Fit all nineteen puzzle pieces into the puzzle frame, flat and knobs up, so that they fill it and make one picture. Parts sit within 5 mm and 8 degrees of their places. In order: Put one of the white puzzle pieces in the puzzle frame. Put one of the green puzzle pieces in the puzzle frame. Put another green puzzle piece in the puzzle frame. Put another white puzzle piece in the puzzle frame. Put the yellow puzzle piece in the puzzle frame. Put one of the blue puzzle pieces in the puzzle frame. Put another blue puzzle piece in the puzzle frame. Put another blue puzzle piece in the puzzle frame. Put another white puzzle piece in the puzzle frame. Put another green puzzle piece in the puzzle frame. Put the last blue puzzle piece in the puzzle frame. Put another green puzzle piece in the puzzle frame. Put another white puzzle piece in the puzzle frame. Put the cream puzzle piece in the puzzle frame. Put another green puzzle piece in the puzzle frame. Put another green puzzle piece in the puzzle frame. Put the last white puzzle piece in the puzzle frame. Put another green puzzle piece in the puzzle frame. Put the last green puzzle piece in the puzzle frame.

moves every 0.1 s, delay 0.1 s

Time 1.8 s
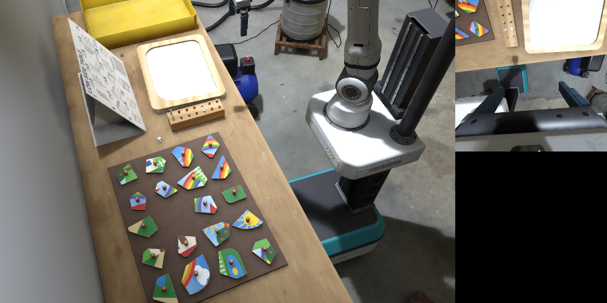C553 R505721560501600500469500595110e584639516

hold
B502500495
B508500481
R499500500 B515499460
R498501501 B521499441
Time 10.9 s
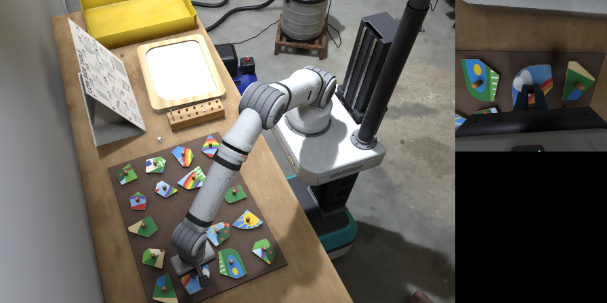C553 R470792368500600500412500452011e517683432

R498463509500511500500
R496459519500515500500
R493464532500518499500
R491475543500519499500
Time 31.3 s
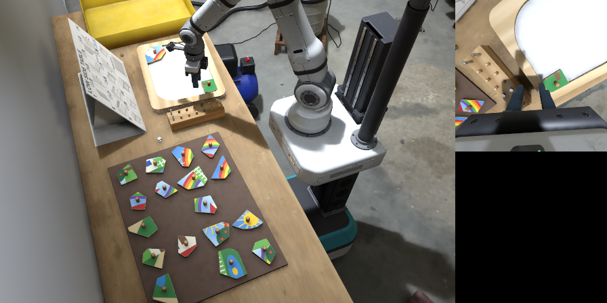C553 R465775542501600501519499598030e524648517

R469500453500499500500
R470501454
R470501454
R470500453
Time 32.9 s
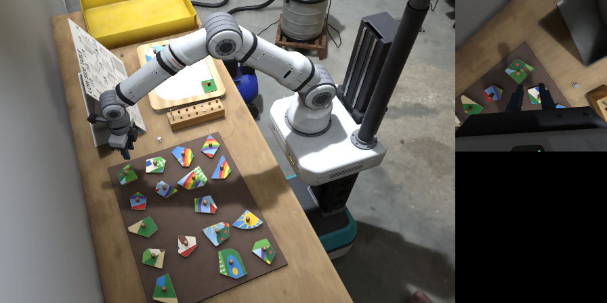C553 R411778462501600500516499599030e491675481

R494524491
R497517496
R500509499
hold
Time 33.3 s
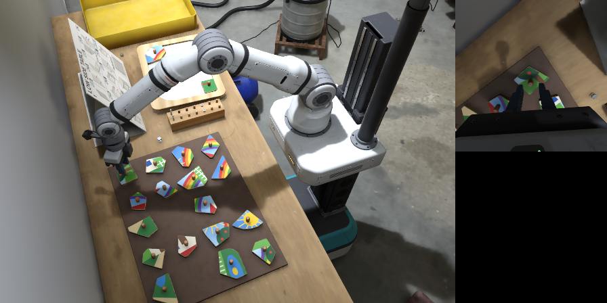C553 R408788457501600501515499599030e485683478

hold
R500499501
hold
hold
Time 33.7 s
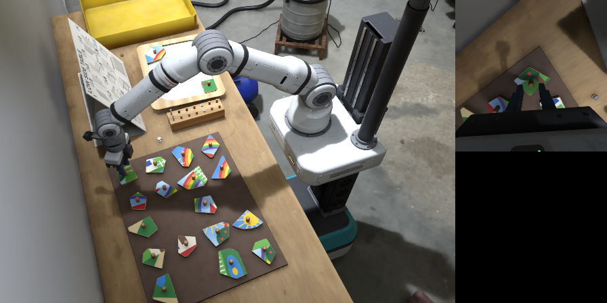C553 R408788457500600500515500599030e486683478

R500507500
R500515500
R500516500
R500512500
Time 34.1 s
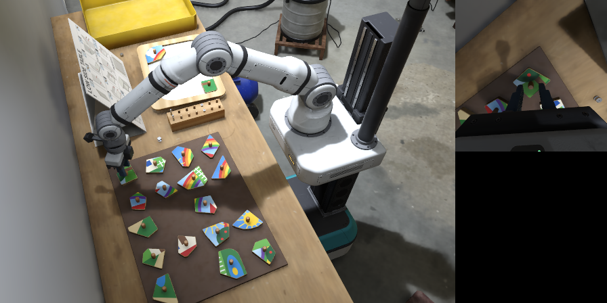C553 R408793457501600500515499599030e484685477

R500506500
hold
hold
hold
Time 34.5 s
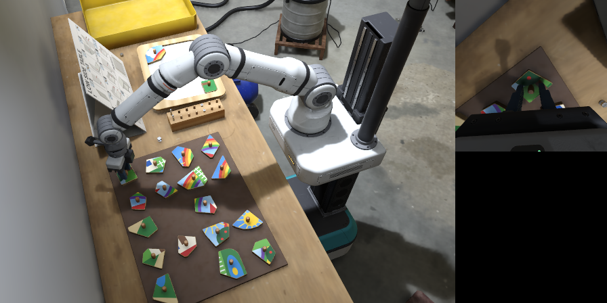C553 R408795457500600500515500599030e483686477

hold
R501500500499500500470
hold
hold
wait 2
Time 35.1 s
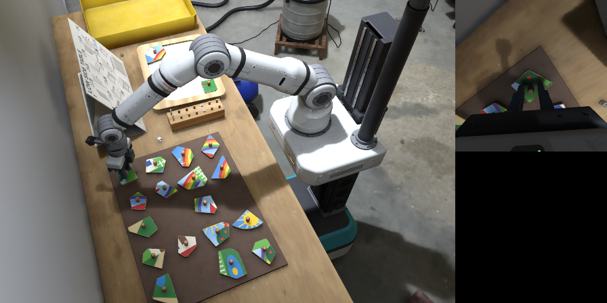C553 R408795457500600499515500599017e484686477

hold
R500498500
R500492500
R500484501
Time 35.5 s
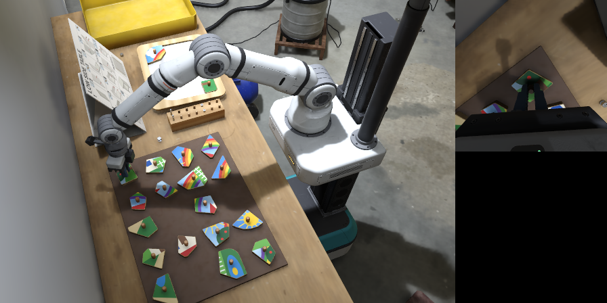C553 R408795457500600500515500599011e484685477

R501475502
R502467504500501500500
R507461512500502500500
R512460521500502500500
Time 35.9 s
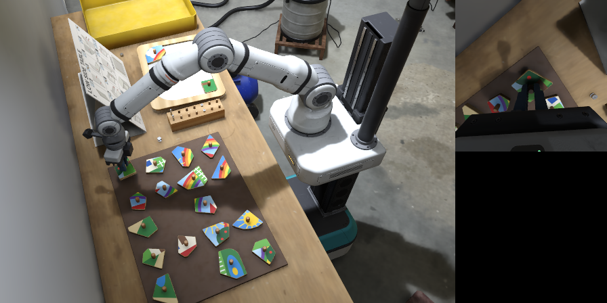C553 R408783458500600499516500599011e489677480

R518468532501502499500
R522480540501502499500
R525491545500503500500
R526497547500503500500
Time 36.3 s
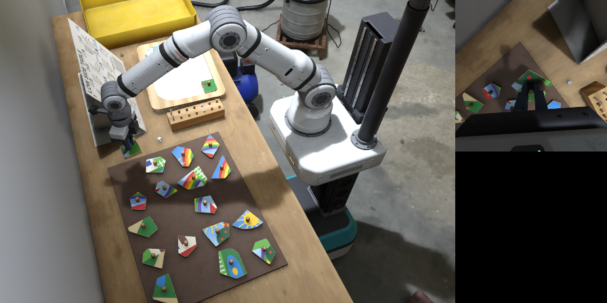C553 R415771471500600500518500598011e496668486

R526499547
R525500546501502499500
R526500546501503499500
R526500547500503500500
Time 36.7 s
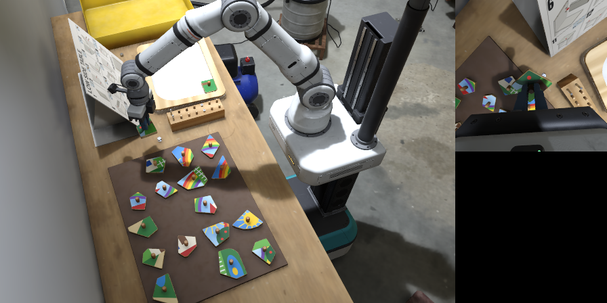C553 R428771493501600500523500597011e506658498

R526500547500502500500
R526500547501502500500
R526500546501503500500
R526500546
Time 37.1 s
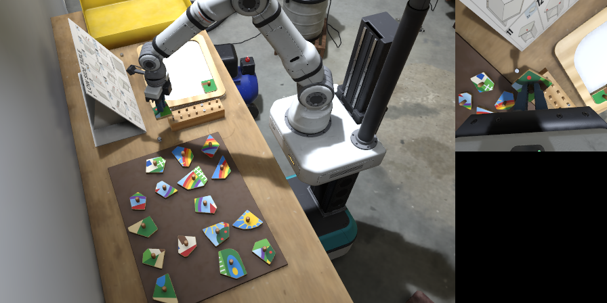C553 R440771514500600500526500597011e513653507

R526500547500502499500
R526500547500503499500
R525499547501503500500
R525501546501502500500
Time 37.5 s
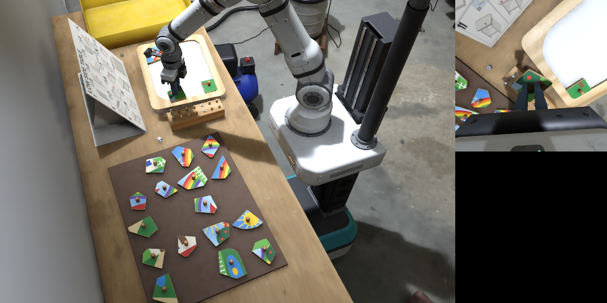C553 R452771534501600499530501595011e520650515

R525506544501502500500
R523511541501502499500
R517518531501502499500
R511523520500503500500
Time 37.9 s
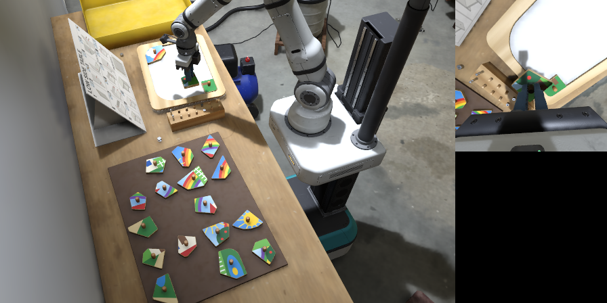C553 R462774552501600500533500594011e521651523

R505522510
R502516504501501500500
R501508501501501500500
R500502500
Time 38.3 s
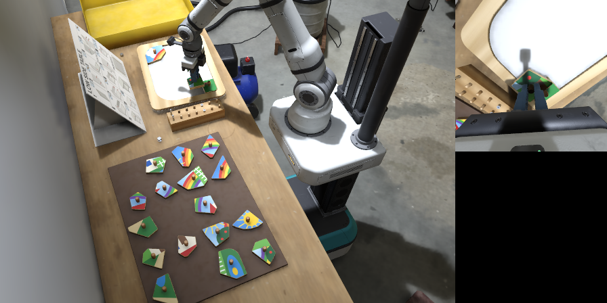C553 R465783556501600500535499594011e518654526

hold
hold
R498506500
R497512501
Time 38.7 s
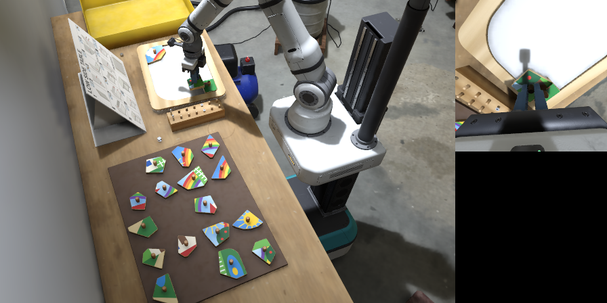C553 R464784556501600500536499593011e517654527

R498516501
R499515500
R501513500
R501510500
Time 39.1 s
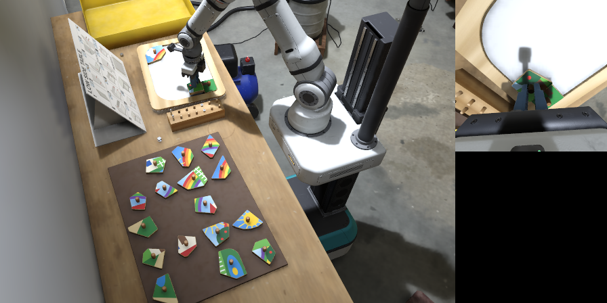C553 R464790557501600500536499593011e513657529

R502508499
R503507498
R502504499
hold
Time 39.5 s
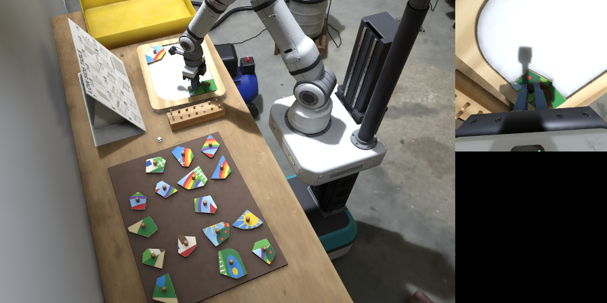C553 R464793556500600500536499593011e512658529

hold
R501503499499500500519
hold
hold
hold
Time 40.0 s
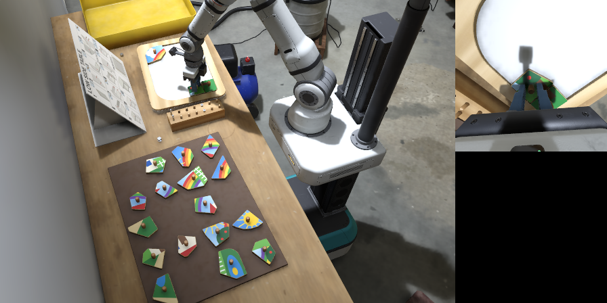C553 R465794556500600500536500593030e512659530

hold
hold
R500495500
R500488500
R501479498
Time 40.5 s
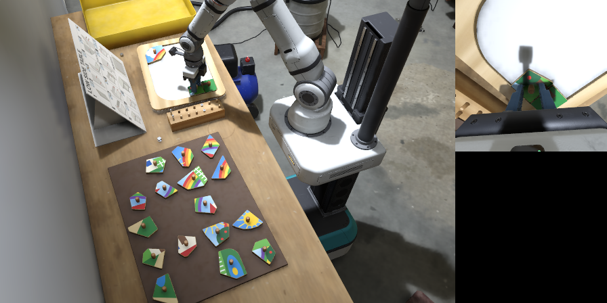C553 R465792556500600500536500593030e513657529

R501471495
R503468484
R505471469
R506478457
